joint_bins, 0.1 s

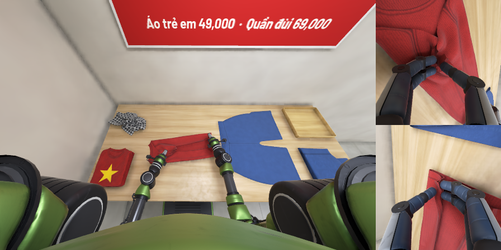R joints -3 -18 95 113 -16 52, 524 -166 831, 70 7 -71, -64 -38 -67, 7, tips 0 -12 144, 12 12 145, -12 12 146. L joints -8 -37 112 84 -11 80, 389 161 838, 58 -5 -81, 72 -43 55, 6, tips 0 12 144, 12 -12 145, -12 -11 145. Torso joints 686. Base. Head 0 57. Camera 100 0 1678, 54 0 -84, 0 -100 0

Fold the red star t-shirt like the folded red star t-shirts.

128 127 129 127 128 128 44 128 128 128 128 127 128 128 128 128 128 128 129 126 128 130 43 128 127 128 128 128 128 128 128 128 128 128 128 128 128 128
